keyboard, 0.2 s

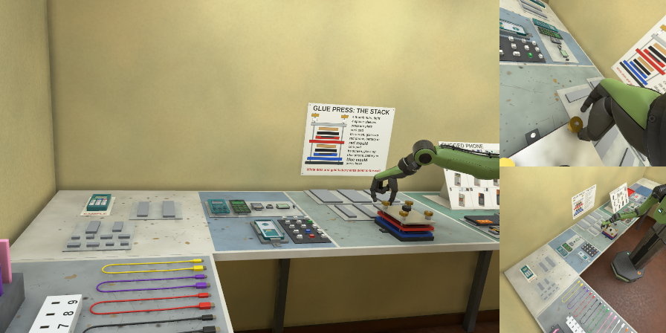R 498 391 1271, -1 100 2, -74 -2 68, 20, tips 5 21 124, 15 69 126, 6 43 75, -10 40 66. Base. Camera 478, 2 23 97, 100 -7 0

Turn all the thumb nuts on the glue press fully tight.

> d12 r1 s28 k1 q1 x3 index -1 1 0
